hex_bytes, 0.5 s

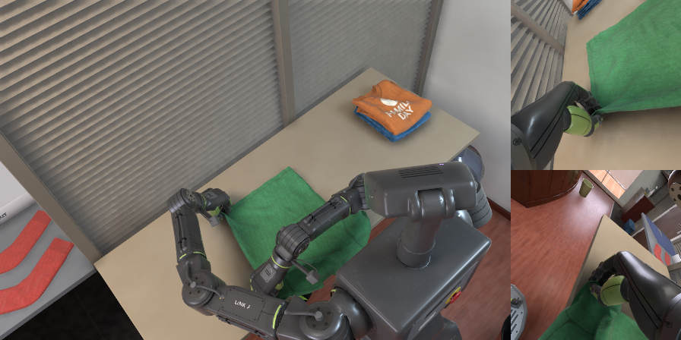R -103 1262 508, -1 100 -1, -82 -1 -57, 0, tips 16 45 121, 22 58 125, 3 56 124, -12 52 122, -27 54 109. L -253 1268 792, -1 100 1, -64 0 -77, 0, tips 17 -44 121, 21 -59 125, 4 -59 124, -13 -54 122, -28 -57 109. Base. Camera 1290, -9 79 60, 99 12 0

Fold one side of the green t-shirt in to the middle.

7CC80381A800800800D177DA64D8A080790F8507FF8B28368008717FA802874800800800800800800800FFF800800800800800800800800800800800800800800800800800800
